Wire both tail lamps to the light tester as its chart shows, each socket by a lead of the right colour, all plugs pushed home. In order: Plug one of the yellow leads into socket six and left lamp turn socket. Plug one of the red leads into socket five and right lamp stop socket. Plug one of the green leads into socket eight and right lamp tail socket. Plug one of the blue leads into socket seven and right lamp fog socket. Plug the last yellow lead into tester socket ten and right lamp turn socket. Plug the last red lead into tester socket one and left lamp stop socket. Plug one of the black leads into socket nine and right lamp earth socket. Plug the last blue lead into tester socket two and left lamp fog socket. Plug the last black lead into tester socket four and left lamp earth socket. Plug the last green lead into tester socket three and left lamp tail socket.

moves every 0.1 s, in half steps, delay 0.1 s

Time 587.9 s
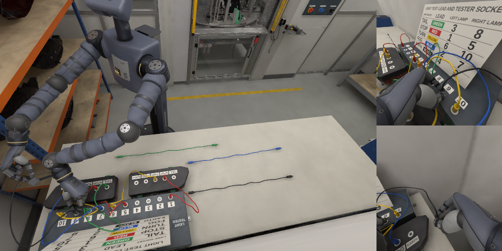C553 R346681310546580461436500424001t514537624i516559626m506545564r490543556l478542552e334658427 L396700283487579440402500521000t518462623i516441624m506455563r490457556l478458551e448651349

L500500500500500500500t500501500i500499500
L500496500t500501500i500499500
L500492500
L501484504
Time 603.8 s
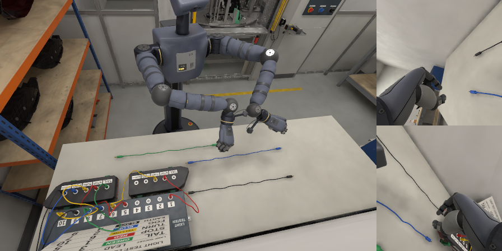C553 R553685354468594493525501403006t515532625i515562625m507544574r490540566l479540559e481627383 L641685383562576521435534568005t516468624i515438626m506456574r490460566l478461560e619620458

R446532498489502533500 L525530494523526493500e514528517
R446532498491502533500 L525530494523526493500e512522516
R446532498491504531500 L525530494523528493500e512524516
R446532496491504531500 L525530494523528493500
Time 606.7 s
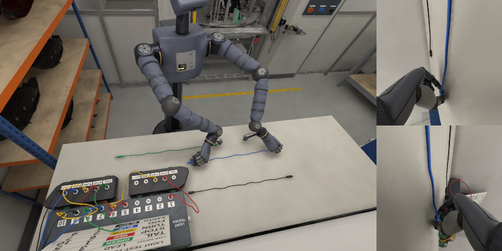C553 R523725352421559482519496402006t513532624i515562625m507544574r490540566l479540559e490651391 L656725379580558513481504598005t514468624i515438626m506456574r490460566l478461560e618646459

Ri501495500 Lt502494500i501507500
Rt502505500i501494500 Lt501498499i501506499
R498506500t502503499i501496499 L502506500t502494498i502509497r500499499l500500499
Rt502508498i502492497m500500498r500500499l500500499 Lt502489496i502513495m500500497r500500497l501500497
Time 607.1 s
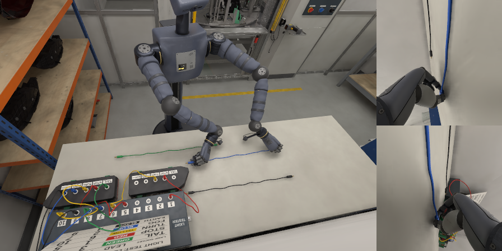C553 R523724352421559482519496402002t514535625i515560626m507544574r490540566l479540559e490651391 L655724379580558513481504598002t514466625i515441627m506456574r490460566l478461560e618646459

Rt502512496i502487495m500500497r500500497l500500497 Lt502485495i503515494
Rt502513496i502486495m500500497 Lm500500497r500500497l501499497
Ri502485495m500500497r500500497l501500498 Lt502487496m500500497r500500497l501500497
Rm500500497r500500497l501501498 Lm500500497r500500497l500500498
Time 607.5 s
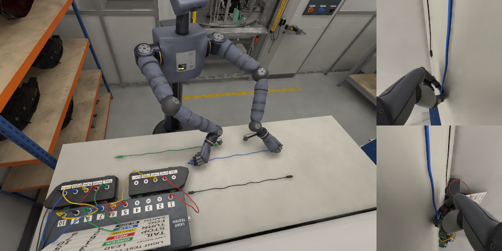C553 R523724352421559482519496402000t514537624i515560626m507544572r490540563l479540557e490651391 L656724379580558513481504598000t514464624i516442626m506456571r490460563l479461557e618646459

Rm500500497l501501498 Lm500500497r500500497l500500498
Rm500500497r500500497l500500498
Rm500500497l500500498 Lm500500497r500499497l500499498
R499504502t503515494i503482493m500500497r500501497l500500498 L499504502t502484494i503518493m500500497l500499498
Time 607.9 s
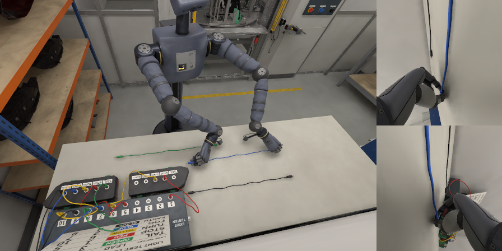C553 R523724352421559482519496402000t514537624i515560626m507544568r490540560l479540554e490651391 L656724379580558513481504598000t514464624i516442626m506456568r491460559l479460554e618646459

R499500502t503516494m500500497l500501498 L499500502t502483494i503519493m500500497
R500490502t503516494m500500497 L498490500m500500497r499499499l500499499
R502476501i503481493r500501499l500501499 L498476500m500499498e506476501
R504458499501500498500t502511497i502486496m500501498l500501499 L496458499497498503500t502488496i502514495r499499499l500499499
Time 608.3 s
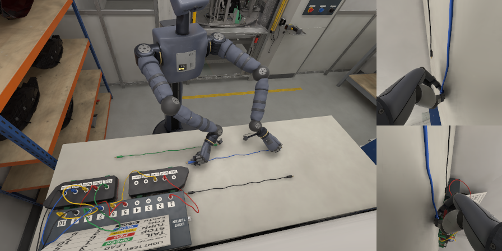C553 R523723353421559482519497402000t514537624i516559626m507544564r490541557l478541552e489650390 L655723379580559513481503598000t514464624i516442626m506456564r490459557l478459552e619645460

R506446501503498493500t501507498i501491497r499501499 L491444498493494504500t501492498i501509497r500499499
R508436500504498489500r499501499e483450479 L487438497489488505500r500498499
R508434500507498484500m500500501 L487434497483484508500r500499500
R510434498508498480500r500501500 L487434495478480509500
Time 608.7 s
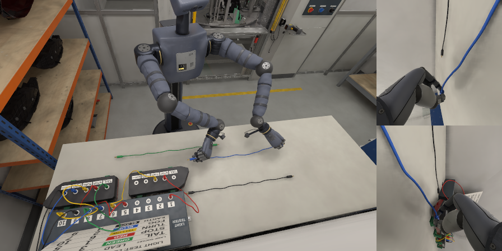C553 R525711353425564483521497402001t514536624i516559626m507545563r490542556l478542551e486642386 L653711379577562514475510596002t514465624i516442626m506455563r490457556l478458551e621638461

R510432498509498475500 L487434495476478510500e505470503
R508432498509498475500 L487434495476478510500e505474505
R507432496509496475500e457454483 L485434495476478512500e506480507
R510434498509496475500 L485434495476478512500
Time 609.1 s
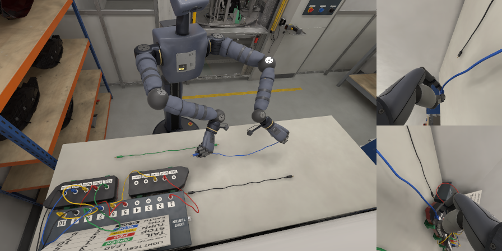C553 R527697352439578486522500403001t514536624i516559625m507545563r490543556l478542551e477631382 L650697378569571513459524588002t514465624i516442626m506455563r490457556l478458551e623632463

R510432498509498475500t502510497 L485432495474476510500
R510438498509498477500t501509498l500499501 L480438494476476510500
R512438497509496477500 L475440491476478512500e494478493
R514440497509496477500 L471440490476478512500e494478491
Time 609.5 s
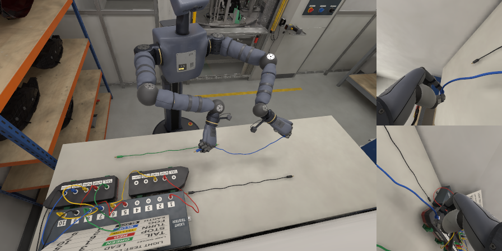C553 R530683352454588489525501403001t514536625i516559626m507545563r490543556l478542551e468623379 L645683376561579510442535573002t514465624i516443626m506455563r490457556l478458551e623629464

R514442497508498480500 L469442491476478510500e491482486
R516444496508498480500 L467444491476478510500e488484482
R516444496507498478500e475480500 L467444489474478512500e488484484
R513444495507498478500e475476500 L469444491476478512500
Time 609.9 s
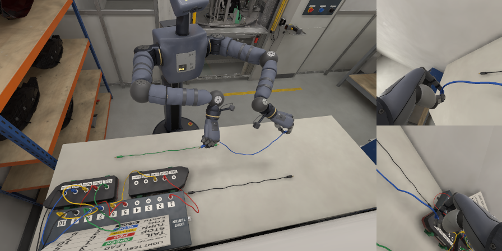C553 R534671351470595494528503404001t514536625i516559625m507545563r490543556l478541552e461619379 L638670374552585504428542555002t514465625i516443626m506455563r490457556l478458551e622624462

R514446497508496480500 L470448493478480509500
R510458498507496484500 L474460494481482508500
R508470498504498489500 L482472494487488505500
R506484499503500493500 L491484496492494502500
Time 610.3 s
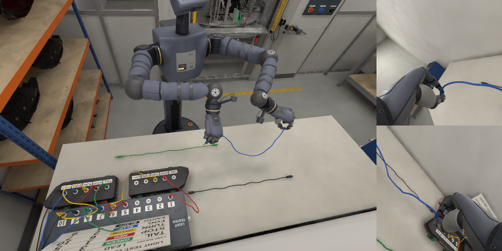C553 R537660351483599498530503405001t514536625i516559625m507545563r490543556l478541552e457615379 L632660372546589497418544537002t514465625i516443626m506455563r490457556l478458551e619622458

hold
L500498500
hold
hold
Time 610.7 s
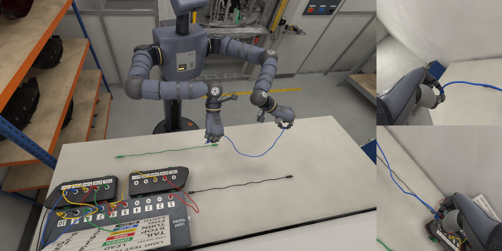C553 R538659351485599499530504405001t514536625i516559625m507545563r490543556l478541552e456614379 L631659372545589496417544534002t514465625i516443626m506455563r490457556l478458551e619621458

hold
hold
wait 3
B501500494
B503500484
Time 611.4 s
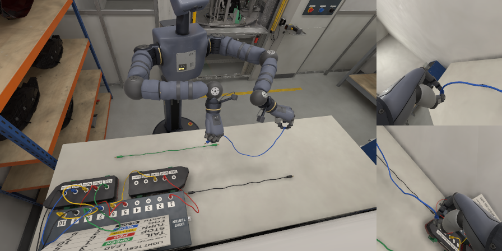C553 R538659350485599499530504405001t514536625i516559625m507545563r490543556l478541552e456614379 L631659371545589496417544534002t514465625i516443626m506455563r490457556l478458551e619621458

B505500472
R495502495 L495500495 B506500460
B508500450
R494500499 B510499442
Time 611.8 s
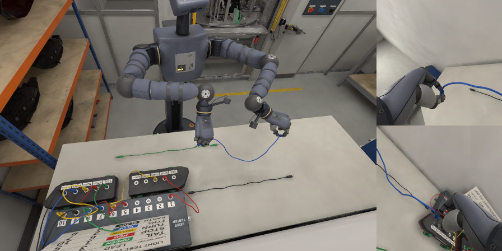C553 R524659345485599500521504402001t514536625i516559625m507545563r490543556l478541552e448614380 L619659357545589491421544542002t514465625i516443626m506455563r490457556l478458551e616621446

L498498499 B511499435
B512499430
B513499426
R498500500 B513499423
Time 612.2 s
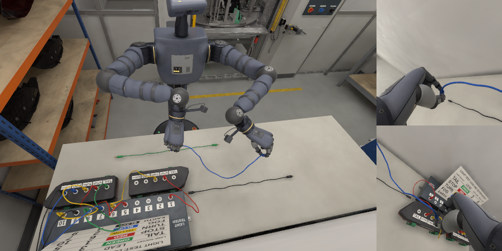C553 R494659337485599504501504400001t514536625i516559625m507545563r490543556l478541552e427615387 L589659330542589482431544557002t514465625i516443626m506455563r490457556l478458551e604621419

B513499423
B513499424
L499498502 B513499427
B512499431
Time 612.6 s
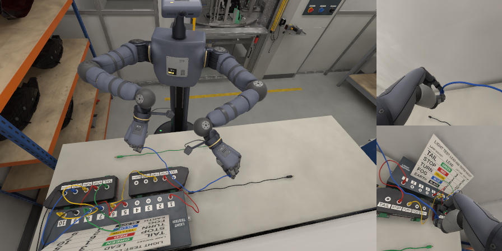C553 R457659337487599507477504403001t514536625i516559625m507545563r490543556l478541552e404615401 L548659307537589473446544572002t514465625i516443626m506455563r490457556l478458551e584621390

B511499438
B510499446
R502498501 B508500455
L504500501 B506500465
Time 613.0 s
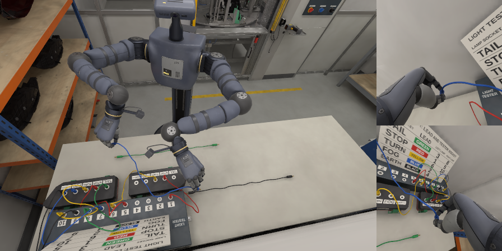C553 R429659342488599509460504408001t514536625i516559625m507545563r490543556l478541552e388615415 L514659296532589467460544580002t514465625i516443626m506455563r490457556l478458551e563621370

R504498501 B504500476
L507500503 B502500487
R506498499t501509497i501492498
hold
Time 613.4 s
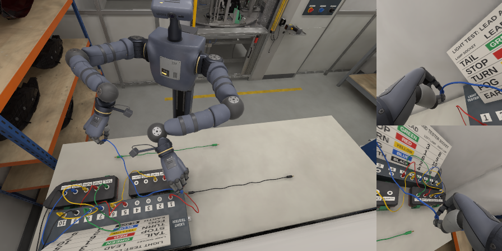C553 R420659345489599510454504411001t514536625i516559626m507545563r490543556l478541552e383615422 L502659294529589465465544583002t514465625i516443626m506455563r490457556l478458551e554621364

hold
R498500500
L500498500
L500498500
